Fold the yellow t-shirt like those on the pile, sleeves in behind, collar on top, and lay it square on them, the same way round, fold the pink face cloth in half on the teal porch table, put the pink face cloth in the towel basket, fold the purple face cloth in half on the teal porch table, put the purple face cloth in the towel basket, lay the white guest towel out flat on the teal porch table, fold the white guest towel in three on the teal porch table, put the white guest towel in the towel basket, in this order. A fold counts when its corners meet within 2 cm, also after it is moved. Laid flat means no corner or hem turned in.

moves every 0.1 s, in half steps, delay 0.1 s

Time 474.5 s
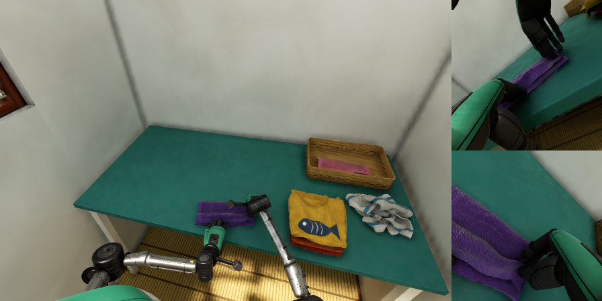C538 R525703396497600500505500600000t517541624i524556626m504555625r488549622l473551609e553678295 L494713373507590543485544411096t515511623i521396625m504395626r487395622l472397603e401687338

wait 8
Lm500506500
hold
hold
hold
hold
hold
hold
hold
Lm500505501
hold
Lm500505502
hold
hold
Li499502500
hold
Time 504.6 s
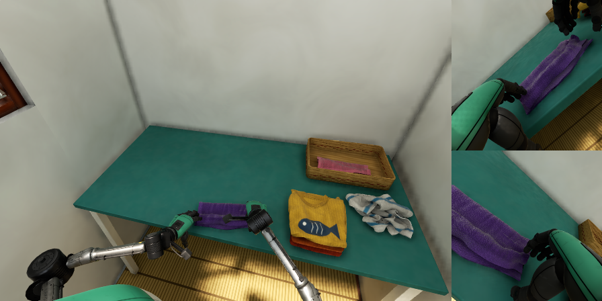C538 R523695382497599513506488599070t515504625i521590625m504590625r487590622l473590609e564681284 L465702374515594529459533415096t515513623i521395624m504394625r487394622l473398604e363676328

R505502492492494497500t500483498i500516499m500517500r500517500l500510496 L504502502502498500500
R505502490490490499500l500508496 L506502505
R503502488488488499500l499507496 L506504505502498498500
R505504488486488497500l499506497 L506506505504498498500
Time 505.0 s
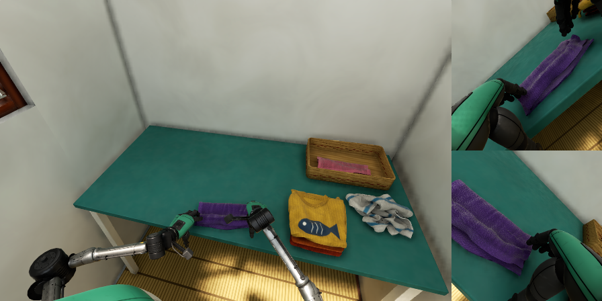C538 R524695381498600507500493600096t515489623i522606624m504606625r487607622l473599605e564680284 L466703375514594530460534415096t515512623i521396625m504394625r487393622l473399604e364677329

R505506490484486497500 L506506505504498498500
R505508492486488497500 L506508505504498498500
R502510496490490497500e497490506 L504512504502498498500
R500510498494494499500 L500514502
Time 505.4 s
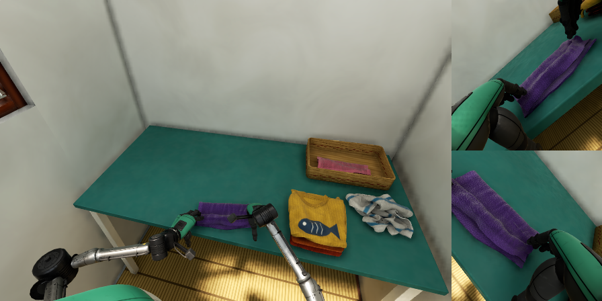C538 R525697378500600496491504600096t515487623i522606624m504606625r487607622l472604602e564678285 L467704377515593533461536415096t515512623i521396625m504394625r487393622l473399604e365678329

R500510498 L498514502
R500514498 L498514502
R502514498 L500512504
R502512498 L497512508
